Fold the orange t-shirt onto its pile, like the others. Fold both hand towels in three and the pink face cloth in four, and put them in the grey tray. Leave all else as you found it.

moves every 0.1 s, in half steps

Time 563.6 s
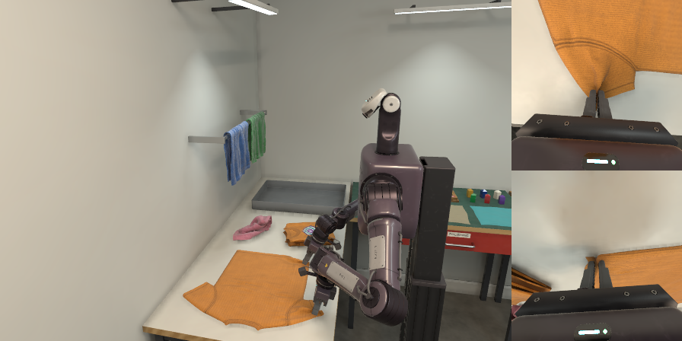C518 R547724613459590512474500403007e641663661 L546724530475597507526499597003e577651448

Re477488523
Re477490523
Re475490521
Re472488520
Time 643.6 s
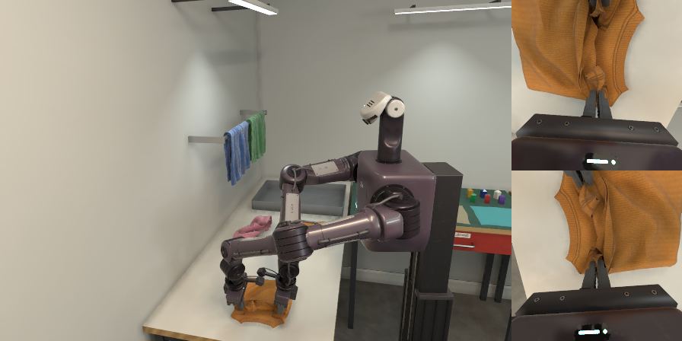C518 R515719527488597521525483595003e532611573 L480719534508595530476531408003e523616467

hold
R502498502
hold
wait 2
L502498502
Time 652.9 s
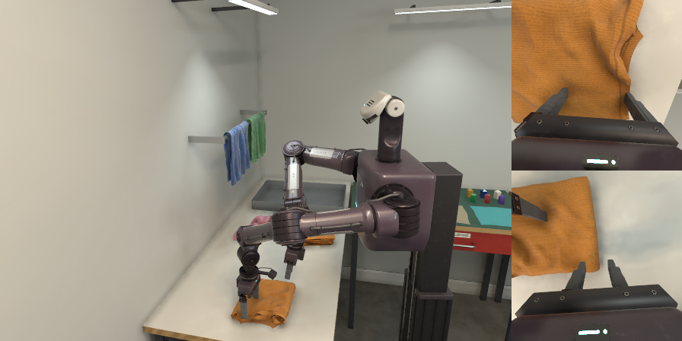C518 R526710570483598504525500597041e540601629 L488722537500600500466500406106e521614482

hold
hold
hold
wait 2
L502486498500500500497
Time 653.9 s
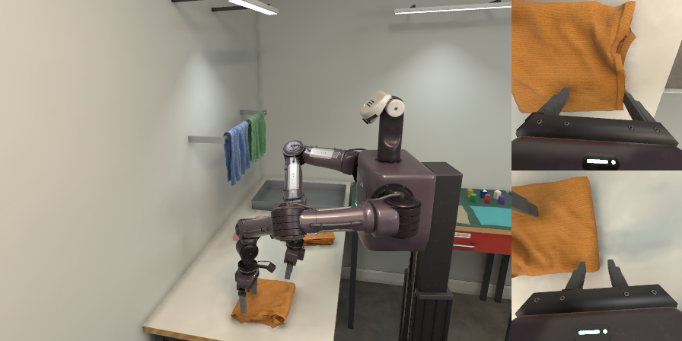C518 R526710570483598504525500597041e540601629 L487715537499600498469497405096e521610483

L485476533488492503460
L485484533490492503460
L488488525492494503461
L495492512
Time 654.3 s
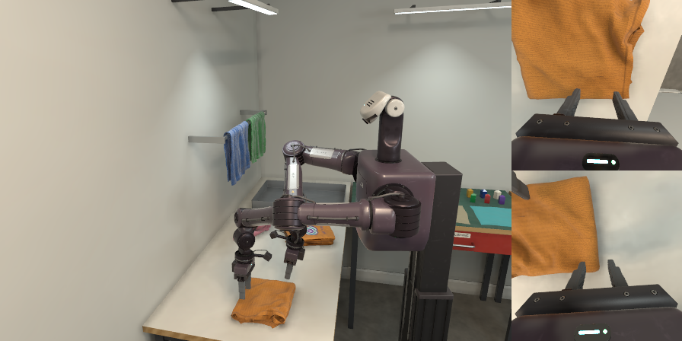C518 R526710570483598504525500597041e540601629 L483711544498599490474490404056e523609496

hold
hold
hold
hold
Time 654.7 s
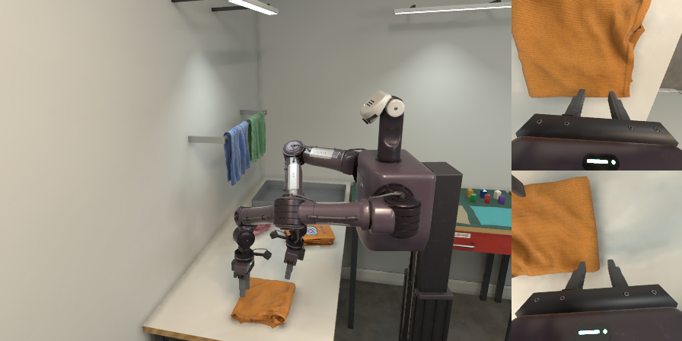C518 R526710570483598504525500597041e540601629 L483711545497599490474489404043e523609497

hold
R502498498
R502498494e495494490 B500498500
R499498490 B499496500
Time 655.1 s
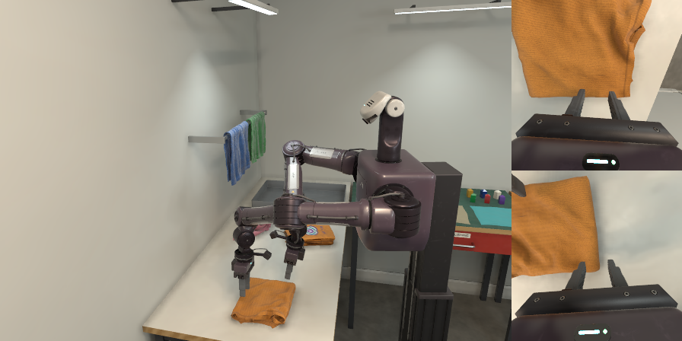C518 R526710570483598504525500597041e539601628 L483711545497599490474489404043e523609497

R499500488 B499495500
R499500488 B499493500
R499498482 B499491500
R496498480 L502500500 B498490500
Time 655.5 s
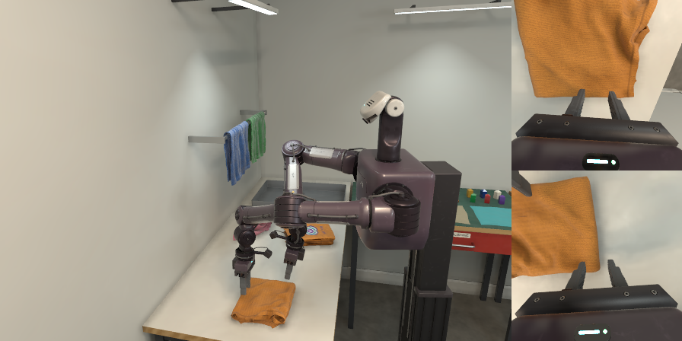C518 R526710570483598504525500597041e538601628 L484711548497599490474489404043e524609500

R496498478 B498489499
R496498474 B497488499
R496500472 B497487500
R496500470 B497486500
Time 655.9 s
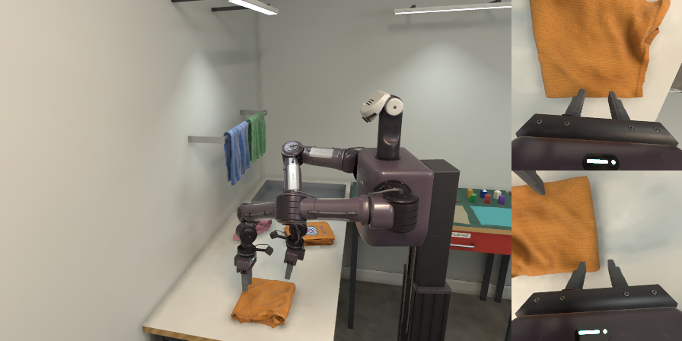C518 R526710570483598504526500597041e538602629 L485711553497599490474489404043e525610505

R493498468 B498485499
R493498468 B498485499
R493498468 B497485500
R493498468 B497484500
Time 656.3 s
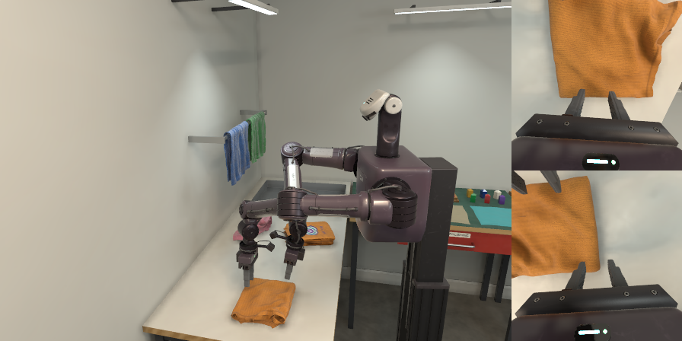C518 R526710570483598504526500597041e537603629 L487711560497599490474489404043e527610512

R495498468 B497484499
R495500468 B497485499
R494500470 B497486500
R494498470 B498486500
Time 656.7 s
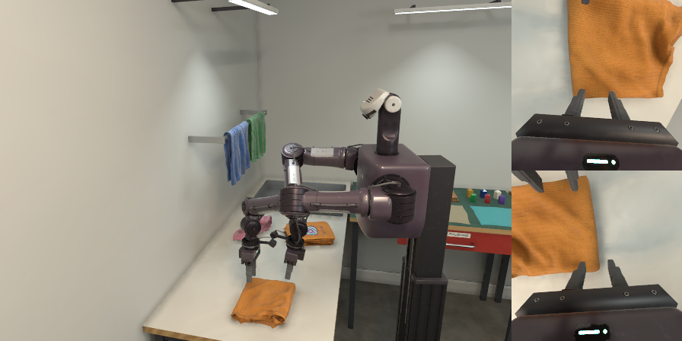C518 R526710570483598504526500597041e537604630 L489711567497599490474489404043e529610519

R496498472 B498487499
R496498476 B498488499
R496498478 B498489500
R498498480500498500500 B498491500
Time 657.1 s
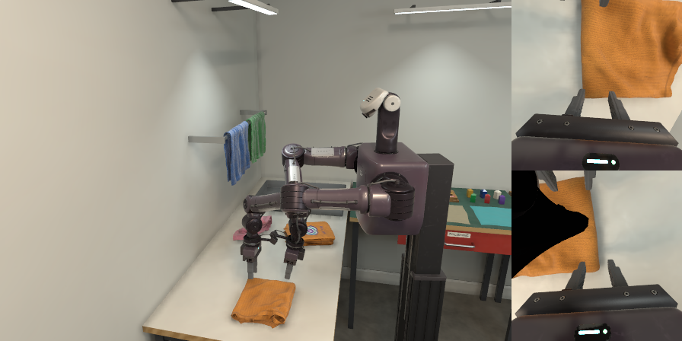C518 R526710570483598505526500597041e538605631 L490711572497599490474489404043e530610524

R498500482e498494482 B498492500
R499500486e496496482 B499494500
R499498490e499500492 B499495500
R499498494e500504498
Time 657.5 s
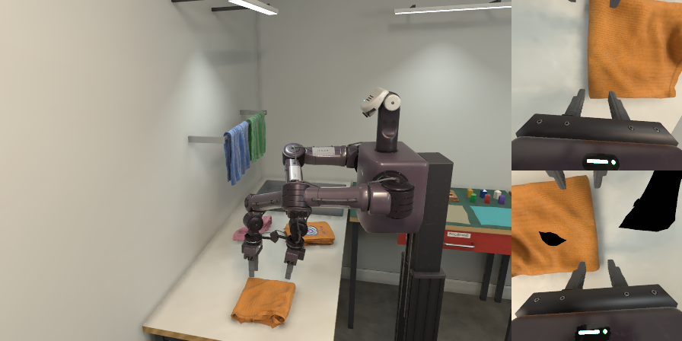C518 R526710570483599504525500597041e538605630 L491711575497599490474489404043e531610527

hold
hold
hold
R500506496494500502500 L502504498498500500500
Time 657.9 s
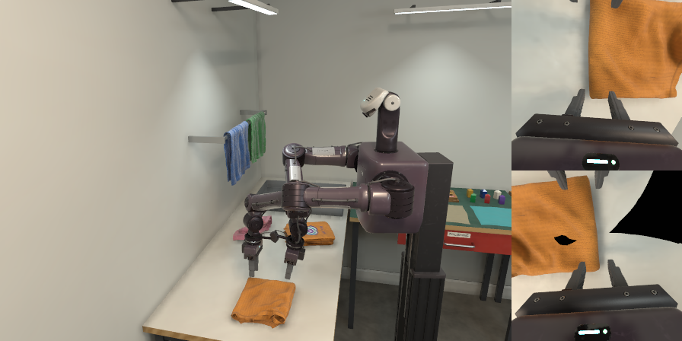C518 R526710570483599504525500597041e539605630 L491711576497599490474489404043e531610527

R498514494488500503500 L502512500496500502497
R497524492482500504500 L502520502492500503500
R497530490478500506500 L500526502492498503500
R499532494482500505500 L502532500494498502500
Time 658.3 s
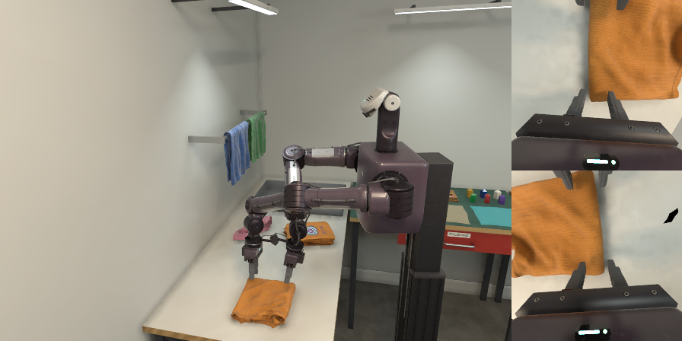C518 R525716568480598492525513596041e540609637 L491715576496599485474485405040e533613533

R502532496490500503500 L502532498
R502526496 L504526496
R502518498 L504518496
R502508498 L502510496
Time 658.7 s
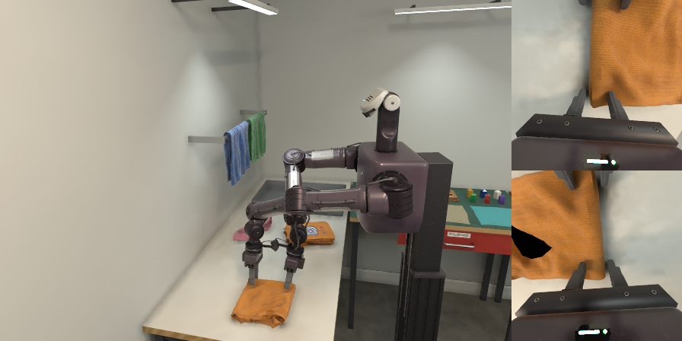C518 R525721568479597488525517595041e540613639 L491722576496599484475483405040e534617535

hold
hold
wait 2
L504498498
R500502500 L504500498
